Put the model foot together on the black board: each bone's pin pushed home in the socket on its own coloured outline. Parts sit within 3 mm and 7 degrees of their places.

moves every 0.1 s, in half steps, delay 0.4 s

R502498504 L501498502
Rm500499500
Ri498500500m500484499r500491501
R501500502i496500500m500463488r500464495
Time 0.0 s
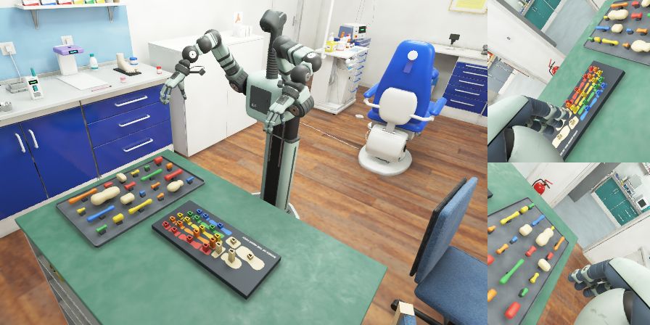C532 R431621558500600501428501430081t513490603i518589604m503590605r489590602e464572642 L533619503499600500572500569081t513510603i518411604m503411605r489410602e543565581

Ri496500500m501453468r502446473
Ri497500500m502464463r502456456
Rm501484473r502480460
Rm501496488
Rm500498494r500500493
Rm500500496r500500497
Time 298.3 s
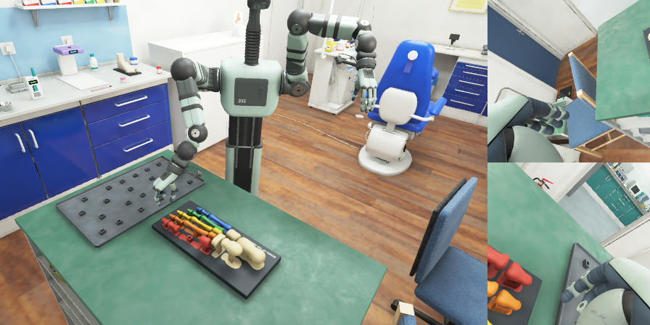C532 R436677461498600497414497449018t512518604i513560605m505536562r492534555e450575514 L603591496499600500497500600081t513510603i518411604m503411605r489410602e552537556

R494500565502538499500
R496500564500538500500
R496500564500538500500e483504500
R494500565501538497500
R494500565501538497500
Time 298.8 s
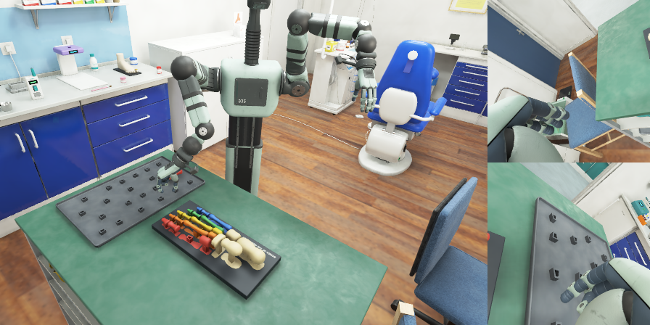C532 R435677478498600499402498483018t512518604i513560605m505536562r492534555e449574515 L603591496499600500497500600081t513510603i518411604m503411605r489410602e552537556

R495498562502538499500
R495498562502538499500
R494500565499538498500
R496500564499538498500
R496500564501538497500e484492509
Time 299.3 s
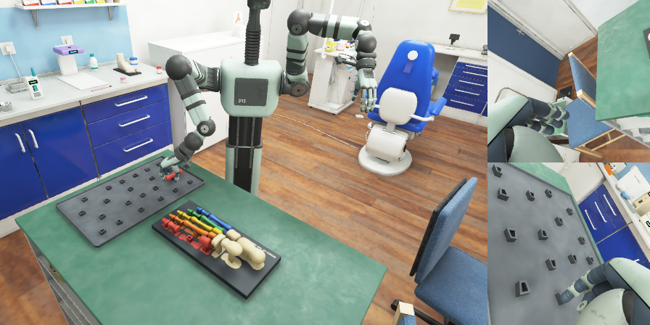C532 R433677496499600500402499521018t512518604i513560605m505536562r492534555e444574516 L602591496499600500497500600081t513510603i518411604m503411605r489410602e552537556

R493500563502538499500e482490509
R494502561500536500500
R497514545500526500500
R498524527501514497500
R498518512502506499500
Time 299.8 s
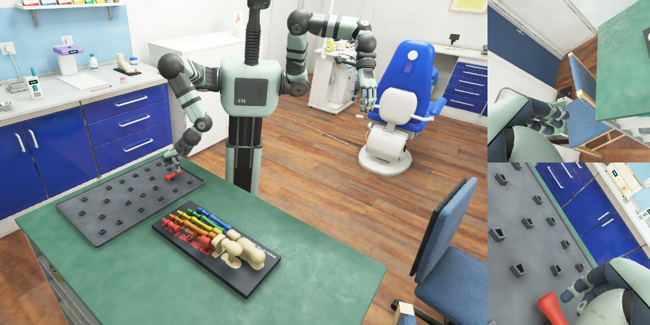C532 R432677511500600500414500551018t512518604i513560605m505536562r492534555e437572518 L602591496499600500497500600081t513510603i518411604m503411605r489410602e552537556

R502506504500502500500
hold
hold
R498510505
R496524506
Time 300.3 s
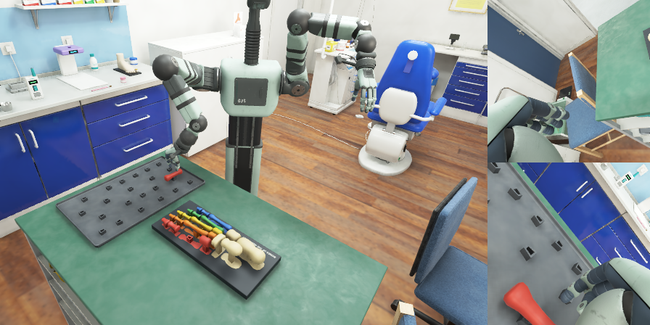C532 R431681519500600500424500565018t512518604i513560605m505536562r492534555e433575518 L602591496499600500497500600081t513510603i518411604m503411605r489410602e552537556

R495530504
R498530501
R501526502
R502518504
R502510504
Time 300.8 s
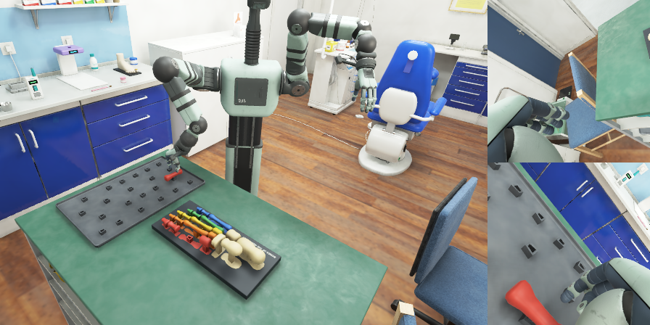C532 R431684520500600500424500565018t512518604i513560605m505536562r492534555e434579517 L602591497499600500497500600081t513510603i518411604m503411605r489410602e552537556

hold
hold
Rt500502500
Rt500505500i499496500
hold
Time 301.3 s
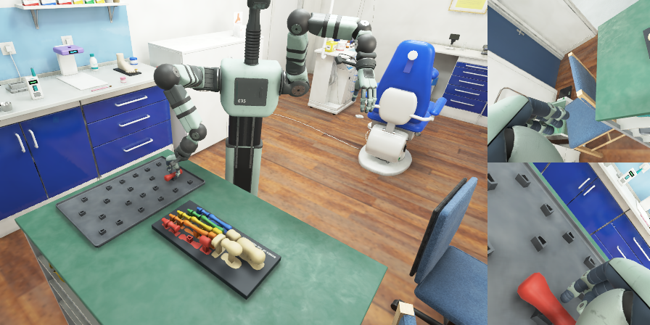C532 R431690520500600500424500565018t512518604i513560605m505536562r492534555e434582515 L602591496499600500497500600081t513510603i518411604m503411605r489410602e552537556

Rt500504500i500496500
Rt500504500i500495500
R499500503
Rt500504500i500495500
Rt500504500i501495500
Rt501500500i500499500
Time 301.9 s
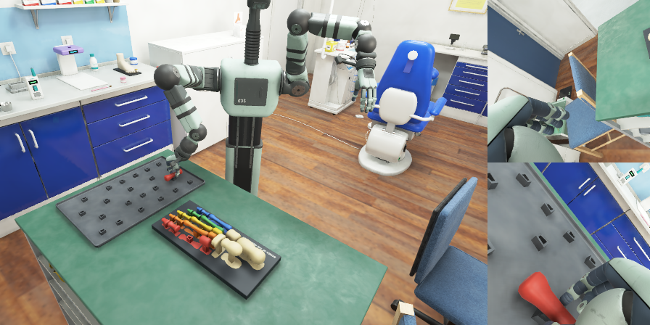C532 R431690520500600500424500565011t513523604i512556605m505536562r492534555e434582515 L602591496499600500497500600081t513510603i518411604m503411605r489410602e552537556

Rt501505498i501494498m500500499
Rt501511496i502489496m500500497r500500498
Rt501514495i502487495
Rm500500497r500500497
R501498502i502487495m500500497
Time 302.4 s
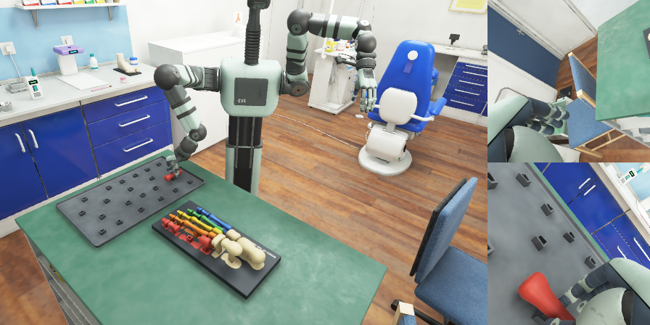C532 R431690520500600500424500565007t513525605i513553606m505536562r492534555e434582515 L602591496499600500497500600081t513510603i518411604m503411605r489410602e552537556

Rt501513496r500500498
Rm500500497r500500498
hold
Rm500500497r500500498
R501494502
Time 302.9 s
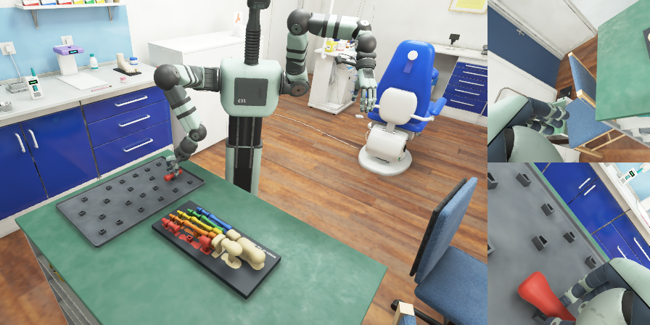C532 R431690520500600500424500565005t513526604i513551605m506537558r492534552e434582515 L602591496499600500497500600081t513510603i518411604m503411605r489410602e552537556

R501488502m500500498r500500498
R501484502
R501478502500498500500
R501458497500492500500m500501499r500501499
R503440490500486500500
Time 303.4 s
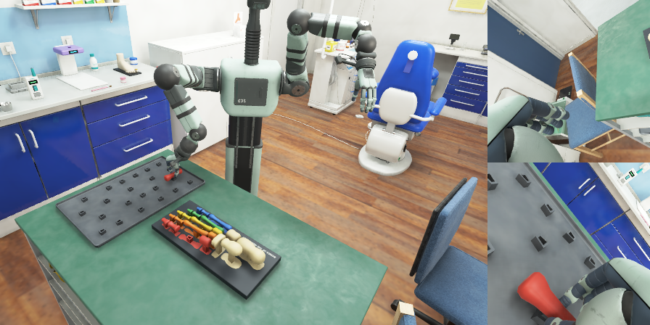C532 R431689519500600500424500565005t513526604i513551605m506537554r492534549e434581515 L602591496499600500497500600081t513510603i518411604m503411605r489410602e552537556

R509436475500476500500
R516440459501468502500
R522452443501464502500r500501499
R523464434498464501500
R525476429498464501500
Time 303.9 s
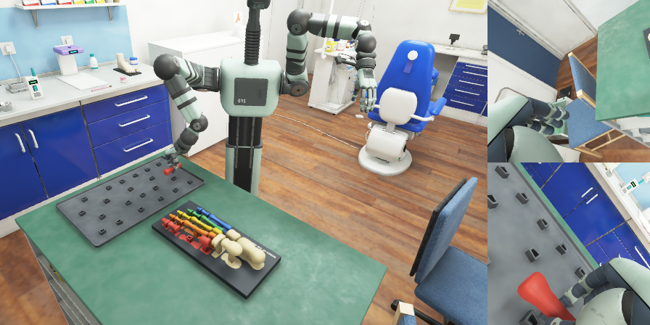C532 R432677516500600500417500556006t513526604i513551605m506538553r492535548e436572519 L602591496499600500497500600081t513510603i518411604m503411605r489410602e552537556

R524484427500464500500
R524490427500464500500
R524494427498464501500
R524496427498462501500
R524498427498462501500
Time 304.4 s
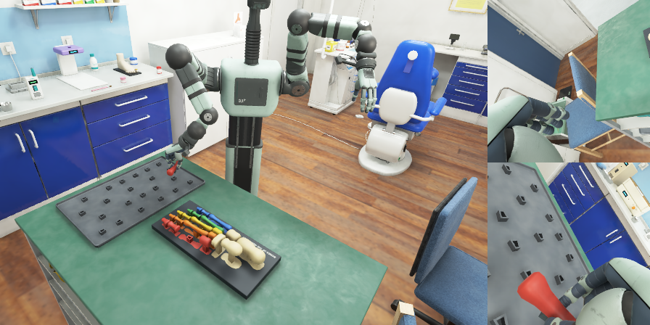C532 R439668497500600500403500523006t513526604i513551605m506538553r492536547e447566519 L603591496499600500497500600081t513510603i518411604m503411605r489410602e552537556

R524498426498464501500
R526500425498464501500
R524498426498464501500
R524498427497464499500
R524498427497464499500
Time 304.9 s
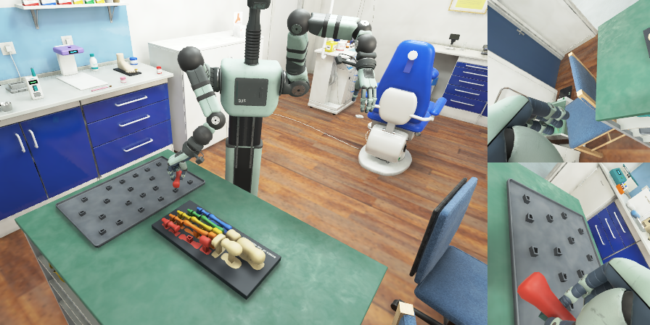C532 R445668478499600500400499492006t513526604i513551605m506538553r492536547e457568517 L603591496499600500497500600081t513510603i518411604m503411605r489410602e552537556

R524498426497462499500
R524498426498462501500
R524498427498464501500
R524498427497464499500
R524500426497464499500
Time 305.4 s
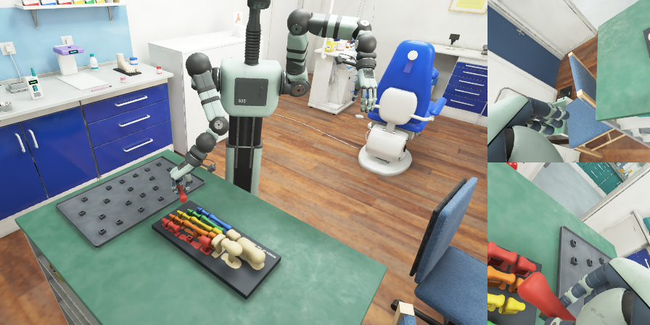C532 R451668458500600499409499459006t513526604i513551605m506538553r492536547e463572515 L603591496499600500497500600081t513510603i518411604m503411605r489410602e552537556

R524506427497464499500
R521512431497464499500
R518528443498466501500
R513542458498470501500
R506546478499480498500
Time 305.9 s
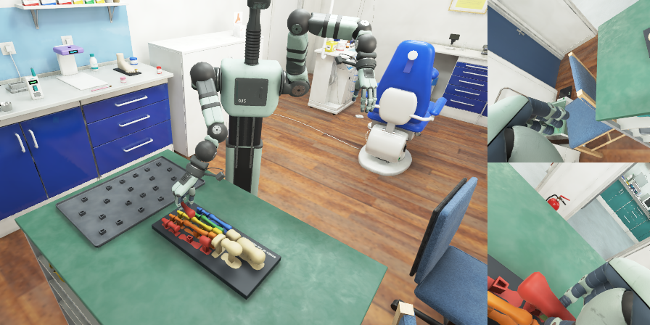C532 R458669437501600498428499431006t513526604i513551605m506538553r492536547e467581512 L603591496499600500497500600081t513510603i518411604m503411605r489410602e552537556

R500538496
R499520503
R500506504
hold
hold
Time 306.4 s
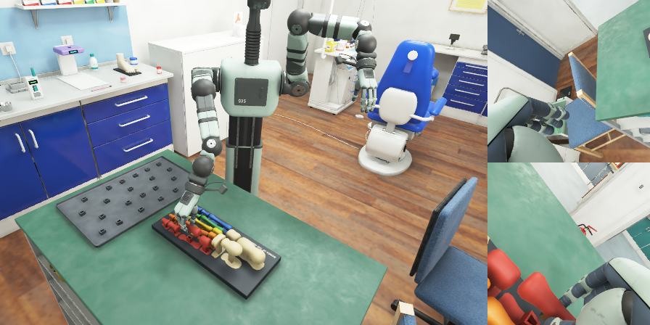C532 R461679427502600498444499417006t513526604i513551605m506538553r492536547e467593509 L603591496499600500497500600081t513510603i518411604m503411605r489410602e552537556

R497502503
R497504503
R497506503
R499506503
R499506503
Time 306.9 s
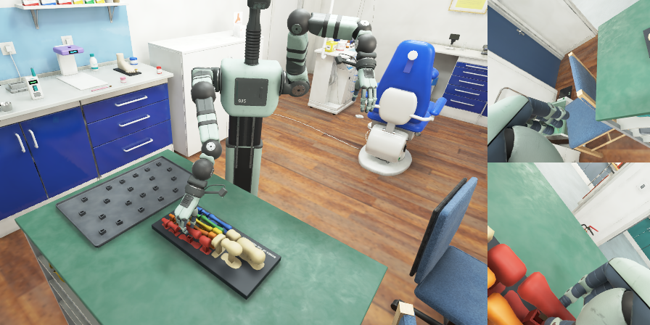C532 R461680427502600498444499417006t513526604i513551605m506538553r492536547e467594509 L603591496499600500497500600081t513510603i518411604m503411605r489410602e552537556

R500504504
R500504504
R500504504
R499504503
R499504503
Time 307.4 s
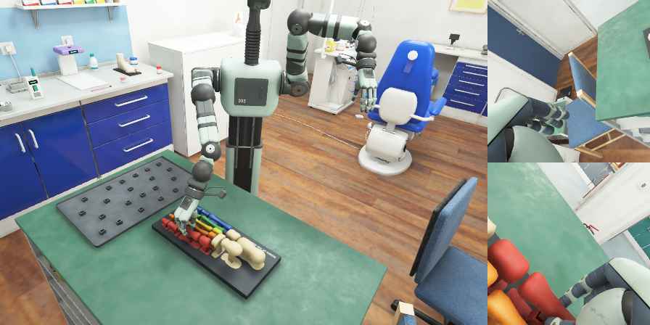C532 R461682427502600498444499417006t513526604i513551605m506538553r492536547e467596509 L603591496499600500497500600081t513510603i518411604m503411605r489410602e552537556

hold
hold
hold
hold
hold
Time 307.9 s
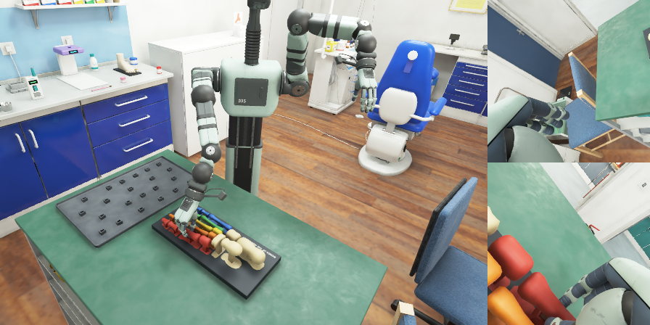C532 R461683427502600498444499417006t513526604i513551605m506538553r492536547e467597509 L603591496499600500497500600081t513510603i518411604m503411605r489410602e552537556

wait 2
R498502505
R498506505
R499506503
R499504503t501510497i502491497
Rt500503499i500497499
Rt500499500i500501500
hold
Rt500499500
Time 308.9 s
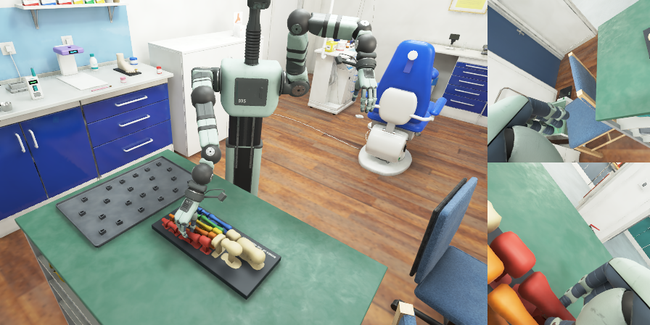C532 R461684427502600498444499417006t513526604i513551605m506538553r492536547e467598509 L603591496499600500497500600081t513510603i518411604m503411605r489410602e552537556

Rt500499500i500501500
Rt500497500i500502500
hold
Rt500497500
hold
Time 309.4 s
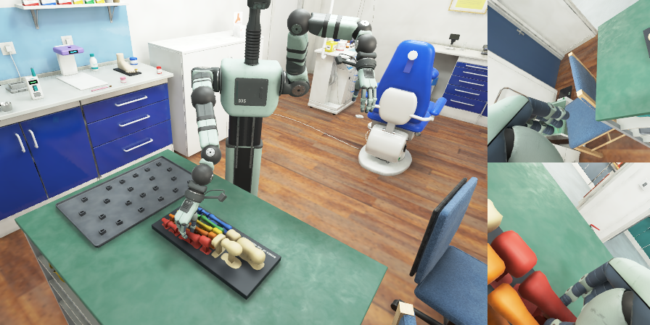C532 R461685427502600498444499417009t513524604i513553605m506538553r492536547e467598509 L603591496499600500497500600081t513510603i518411604m503411605r489410602e552537556

Rt500497500
R500500504
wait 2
R500482504t500497501
R500460504501498502500
R499436503
R500424504500496500500t500501500i500502500m500499504r500499504
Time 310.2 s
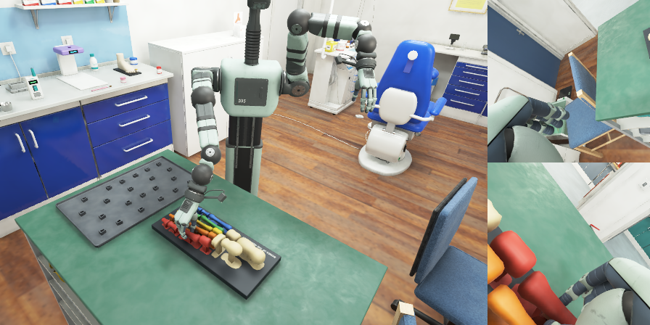C532 R461685427502600498444499417011t513523603i513555605m506538553r492536547e467598509 L603591496499600500497500600081t513510603i518411604m503411605r489410602e552537556

R500412504500484500500m500500505
R501404508501474502500m500500506r500499505
R502402514501468502500m499500505r500499505
R506404521502468499500m500500502
R512412536502468499500m500500502
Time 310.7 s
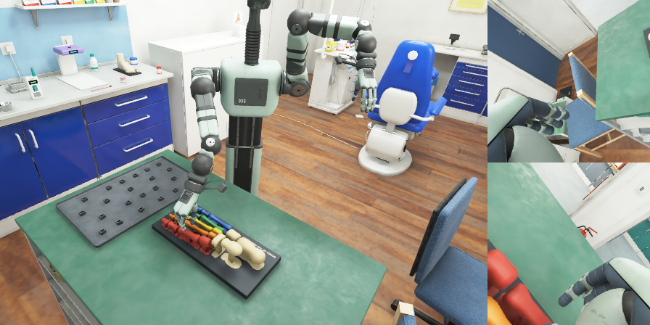C532 R461671427501600498447499415013t513521604i513556605m506537555r492535549e465584511 L603591496499600500497500600081t513510603i518411604m503411605r489410602e552537556

R519426553501468502500m500500502r500500501e472426544
R525454566501470502500r500500501
R529482570501474502500
R526496565503478501500m500500501
R519498553502484499500
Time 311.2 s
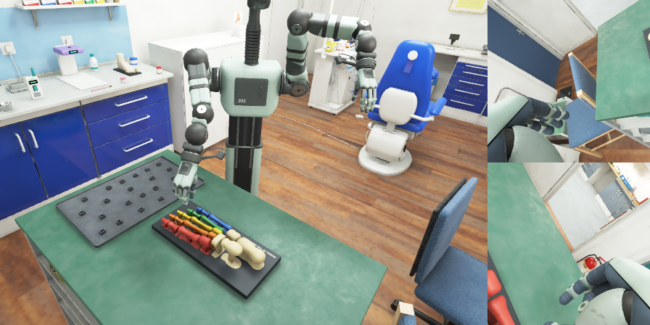C532 R463647433501600499473499404013t513522604i513557605m506537560r492534555e458561521 L603591496499600500497500600081t513510603i518411604m503411605r489410602e552537556

R510500530
R503500512500498500500
hold
hold
hold
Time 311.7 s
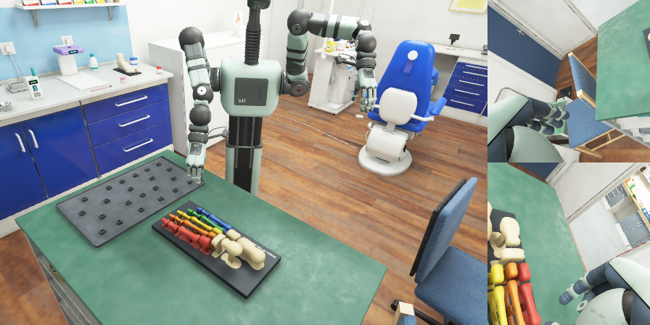C532 R470643449500600500493500400013t513522604i513557605m505537562r492534555e455552529 L603591496499600500497500600081t513510603i518411604m503411605r489410602e552537556

hold
hold
hold
hold
hold
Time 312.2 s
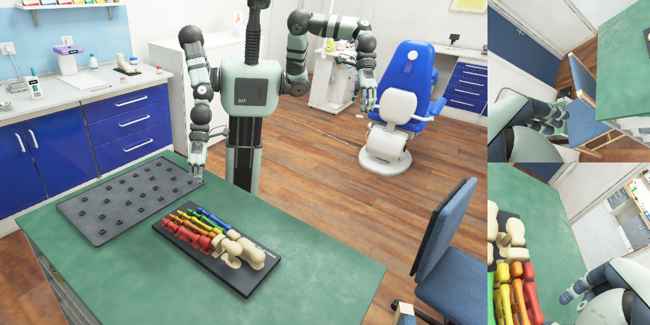C532 R470643449500600500493500400013t513522604i513557605m505537562r492534555e455552529 L603591496499600500497500600081t513510603i518411604m503411605r489410602e552537556

hold
hold
hold
hold
hold
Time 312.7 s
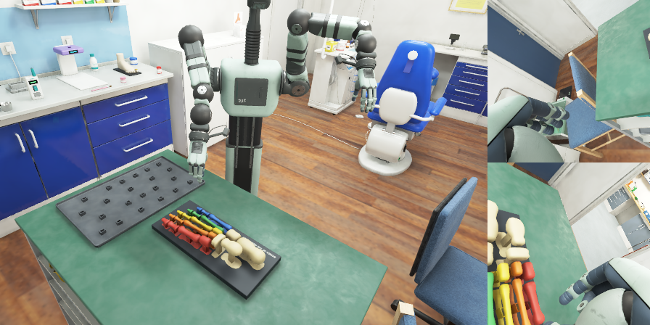C532 R470643449500600500493500400013t513522604i513557605m505537562r492534555e455552529 L603591496499600500497500600081t513510603i518411604m503411605r489410602e552537556

done
